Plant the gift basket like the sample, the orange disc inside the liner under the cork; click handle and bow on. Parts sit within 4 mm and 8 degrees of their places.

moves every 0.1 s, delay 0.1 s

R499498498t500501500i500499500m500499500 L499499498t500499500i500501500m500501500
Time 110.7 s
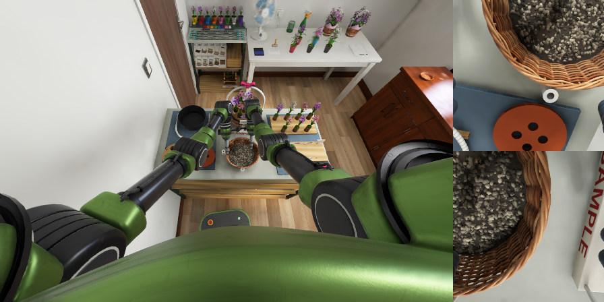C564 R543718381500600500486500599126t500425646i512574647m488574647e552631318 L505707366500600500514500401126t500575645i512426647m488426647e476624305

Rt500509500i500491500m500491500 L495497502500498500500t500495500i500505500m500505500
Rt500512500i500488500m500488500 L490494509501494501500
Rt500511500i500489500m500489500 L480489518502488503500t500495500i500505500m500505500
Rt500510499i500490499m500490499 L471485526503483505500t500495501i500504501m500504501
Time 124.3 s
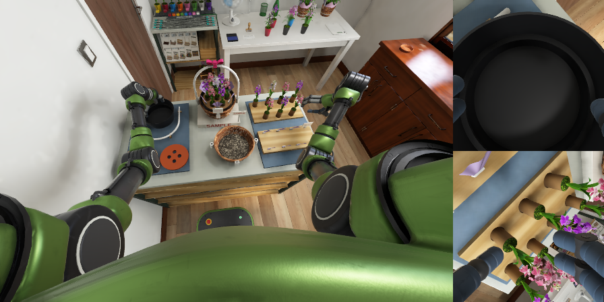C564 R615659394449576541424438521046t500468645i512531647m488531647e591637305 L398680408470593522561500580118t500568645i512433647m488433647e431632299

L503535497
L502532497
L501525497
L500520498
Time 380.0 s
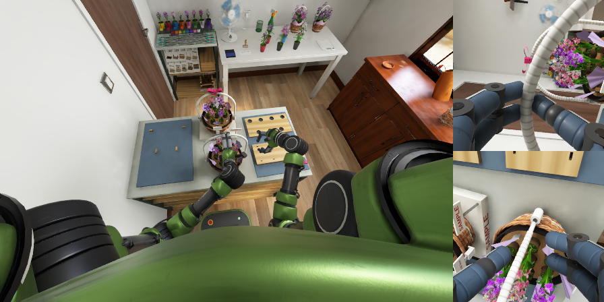C564 R553685351464591519530531410031t500475645i512524646m488524647e559658242 L507660348486497599499600503004t500510645i512489647m488489646e451659236

L499503499
L497504499
L495505499
L495505499
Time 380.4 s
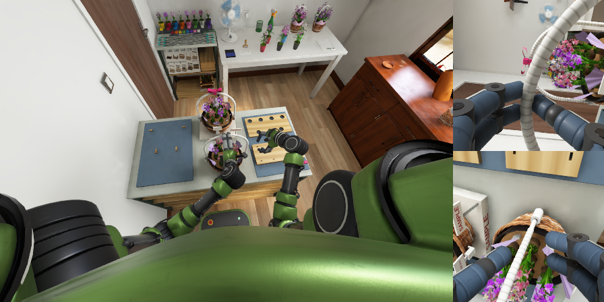C564 R553685351464591519530531410031t500475645i512524646m488524647e559658242 L506661348486497599499600503004t500510645i512489647m488489646e450659236

L497506499
L498506499
Lt500482492i500521490
hold
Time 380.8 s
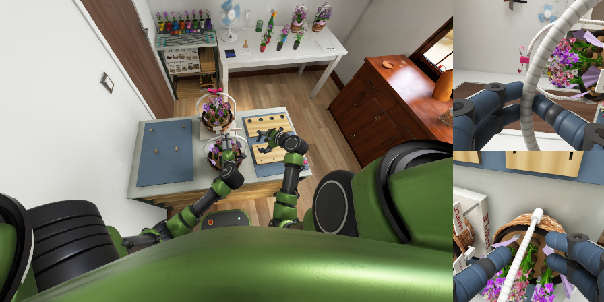C564 R553685351464591519530531410031t500475645i512524646m488524647e559658242 L505663349486497599499600503004t500510645i512489646m488489646e450659235

hold
L500499498
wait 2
L500502499
L500505499
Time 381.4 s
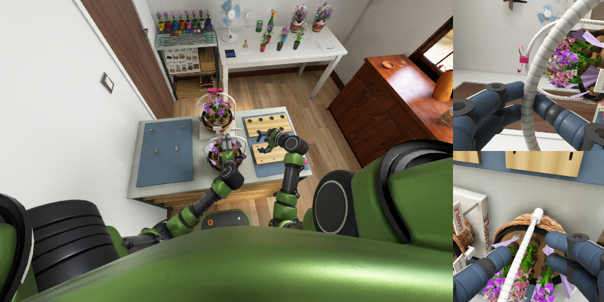C564 R553685351464591519530531410031t500475645i512524646m488524647e559658242 L505664348486497599499600503004t500511645i512490646m488489646e450659235

hold
hold
L499501498
hold
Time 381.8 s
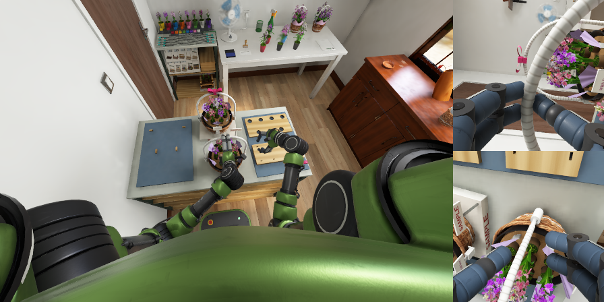C564 R553685351464591519530531410031t500475645i512524646m488524647e559658242 L506665348486497599499600503004t500511645i512490646m488489646e450659235

hold
hold
L500505498t500490496i500510495m500509496
L501511498t500499500i500501500m500501500
L500515498t500502500i500499500m500499500
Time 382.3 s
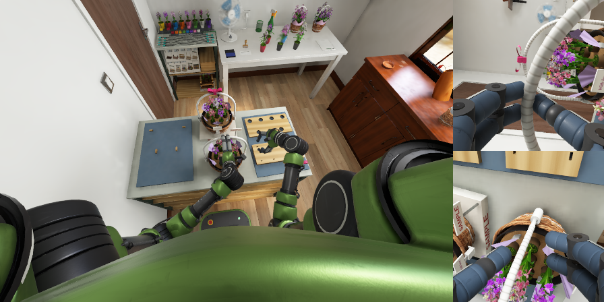C564 R553685351464591519530531410031t500475645i512524646m488524647e559658242 L505666348486497599499600503005t500511646i512489646m488489646e450659235

L499515498t500503500i500497500m500497500
L498514498t500503499i500496499m500496499
L498513498
L499514498t500502500
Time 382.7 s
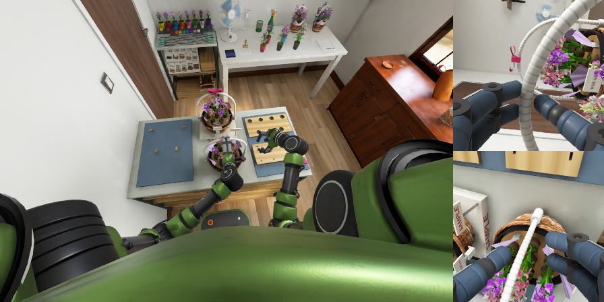C564 R553685351464591519530531410031t500475645i512524646m488524647e559658242 L506671348486497599499600503015t500515645i512483647m488483647e449659235

L499515498
L499517498i500506498m500506498
L498518498i500510497m500510497
L498519498i500515496m500515496
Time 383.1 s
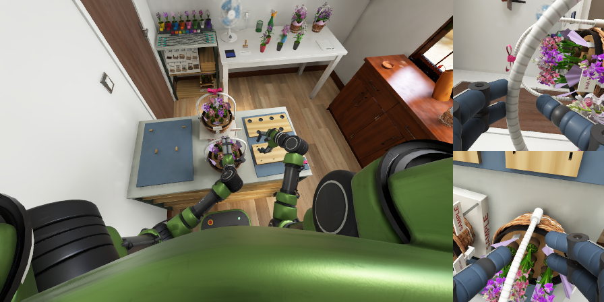C564 R553685351464591519530531410031t500475645i512524646m488524647e559658243 L506674349486496599499600504027t500516646i512472649m488472648e449659235

L498520498i500520495m500520495
Li500526494m500526494
L498515499i500531492m500531492
L498514499497500501500i500536490m500536490
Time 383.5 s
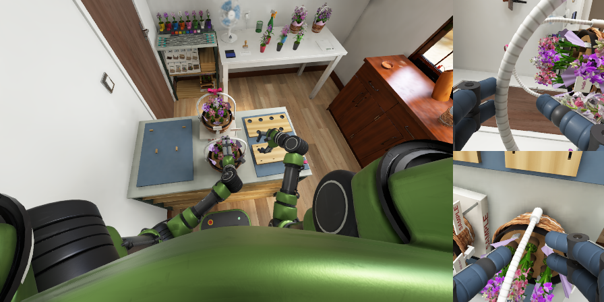C564 R553685352464591519530531410031t500475645i512524646m488524647e559658243 L506676349486495599500600505035t500516646i512464650m488464649e449659236

Li500540488m500540488
Li500543486m500543486
Li500545484m500546484
Li500547482m500547482
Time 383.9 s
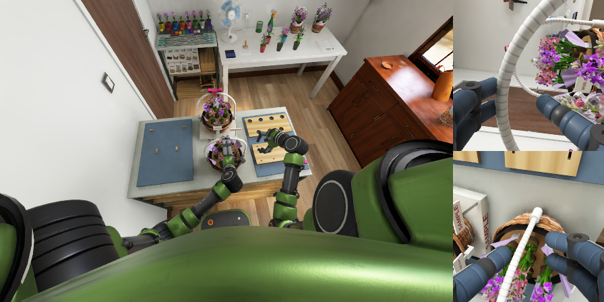C564 R553684352464591519530531410031t500475645i512524646m488524647e559658244 L506676349486494599500600506032t500516646i512467650m488466649e450659236

Li500549480m500549480
L497519499i500550477m500550477
L497524499i500551475m500550475
L497526499m500550475
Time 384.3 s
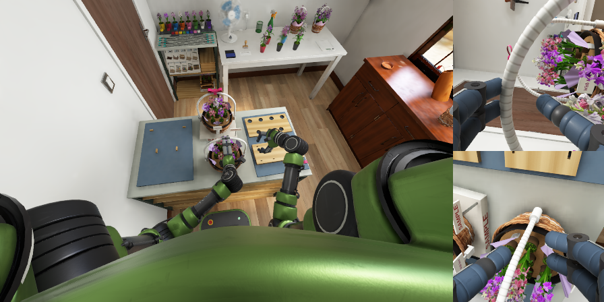C564 R553684352464591520530531410031t500475645i512524646m488524647e559658244 L506675350486493599500600507029t500516646i512471650m488470649e450659237

hold
hold
hold
R510506503499501499500 L497511498t500507500i500544478m500544478
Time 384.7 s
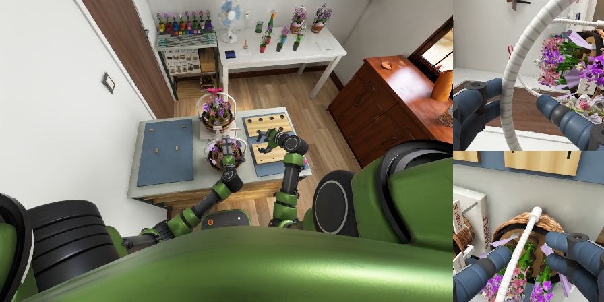C564 R553684352464591520530531410031t500475645i512524646m488524647e559658244 L506675350486493599500600507029t500516646i512470650m488470649e450659238

R520512502498502497500 L497498498t500508500i500543478m500543479
R536519501496503495500 L497491499
R547524499495504494500 L498490497
R558529496495504492500 L498493495i500530483m500529484
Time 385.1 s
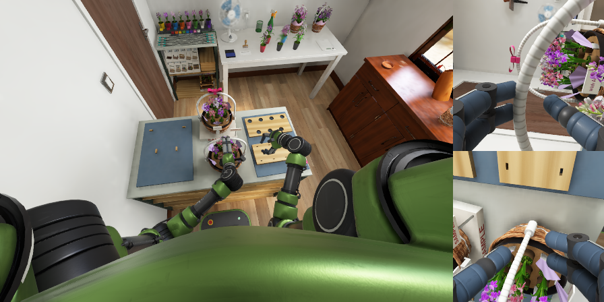C564 R563690350468593517528527408031t500475645i512524646m488524647e559658244 L506670349486496599499600504019t500524646i512488643m488488643e450659235

R565532493494505491500 L499495493i500523486m500522487
R569534491494505490500 L500498493i500517489m500516490
R570535491493505490500 L501501492i500512492m500511494
R570535492493505489500 L502503486i500508496m500506497
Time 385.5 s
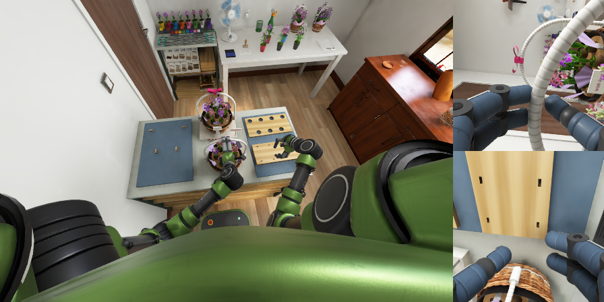C564 R586701349479597512525517405031t500475645i512524646m488524647e560659250 L506667349486497599499600503011t500524646i512496639m488496639e450659235

R570535492493505490500 L502504477i500504498m500502499
R570535492494505490500 L501503470i500498501m500496502
R569534491494505490500 L496501468499499500500i500482508m500484508
R564531491494505490500 L480501473498497500500i500478509m500480508
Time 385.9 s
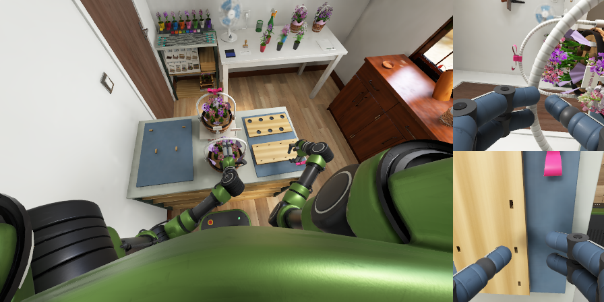C564 R610714346490599506521508403031t500475645i512524646m488524647e566658258 L506668340486498599499600502011t500524646i512497639m488495640e446658232

R556527492495504491500 L461503480497494500500i500481507m500483506
R542521494496503493500 L443507487497490501500i500488504m500489503
R529515496498502495500 L433511492496486502500
R516508497 L428514498497483503500
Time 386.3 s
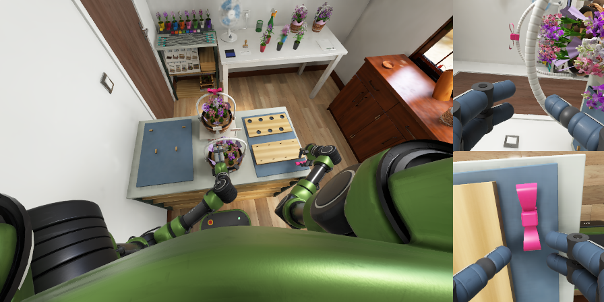C564 R627722345499600501518501402031t500475645i512524646m488524647e572657264 L490671335476502597498600498029t500524646i512478647m488478646e437657225

L428516503497481503500i500499500
L428516507498480504500
L431517509498481504500
L436515508498483504500
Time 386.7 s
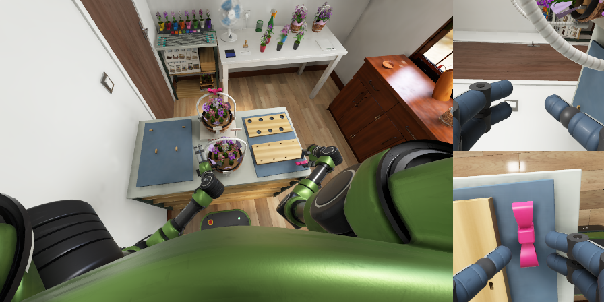C564 R629723345500600501517501401031t500475645i512524646m488524647e573657265 L465676337456503590494600494030t500524646i512477647m488477647e438656219

L445513506498486503500
L457510503499489502500
L470507501499492501500
L483503500
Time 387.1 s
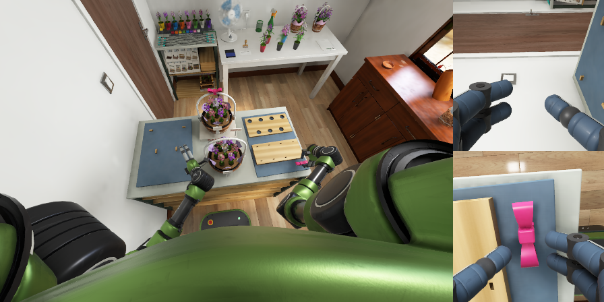C564 R629723344500600501517501401031t500475645i512524646m488524647e573657265 L449680338444503582493599491030t500524646i512477647m488477647e442656217

L492501499
hold
hold
hold
R501506500
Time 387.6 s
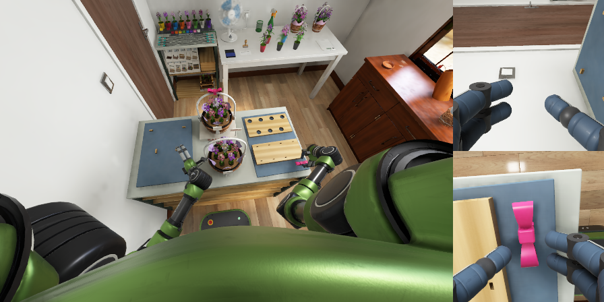C564 R629723345500600501517501401031t500475645i512524646m488524647e573657265 L447680338442504581493599490030t500524646i512477647m488477647e442656217

R502512501
R504517501500499500500
R504518500
R503517500
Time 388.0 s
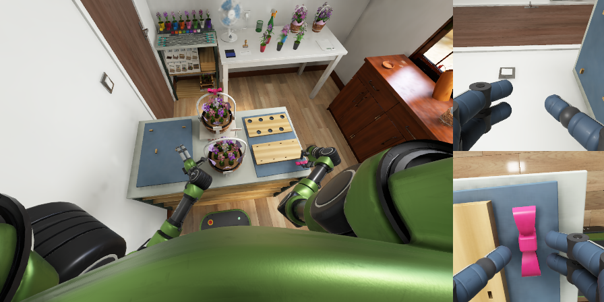C564 R630728345500600500518500402031t500475645i512524646m488524647e574657266 L447680338442504581493599490030t500524646i512477647m488477647e442656217

R500514499
R499508499
hold
hold
